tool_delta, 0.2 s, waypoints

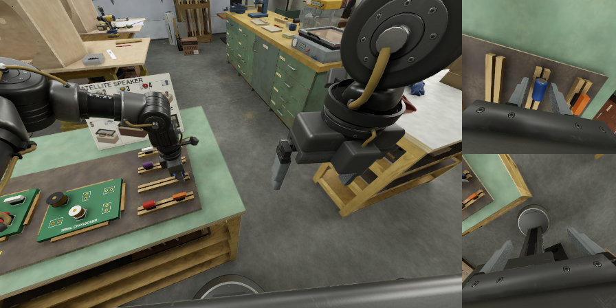R 136 242 160, 0 100 0, 100 0 8, 110. L -195 541 376, 0 100 0, 38 -1 -93, 42. Base. Camera 585, 0 75 67, 100 0 0

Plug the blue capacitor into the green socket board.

R500500500 L500501500500500500460 B500500500
